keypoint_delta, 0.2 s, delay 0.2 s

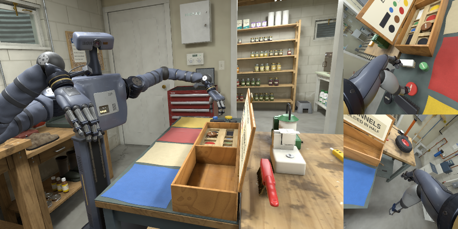R -261 185 590, 0 100 0, 78 0 -62, 96, tips 15 -12 123, 21 106 124, 4 106 125, -13 107 122, -28 104 102. L 255 334 1302, 0 100 0, -51 0 86, 68, tips 15 -5 125, 24 -88 126, 6 -88 125, -10 -40 66, -22 -39 59. Base. Camera 432, -2 25 97, 100 7 0

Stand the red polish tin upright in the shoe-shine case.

R500500500 L510534533489498501510500504t500500500i500500500m500500500r500500499l500500500 B500500500
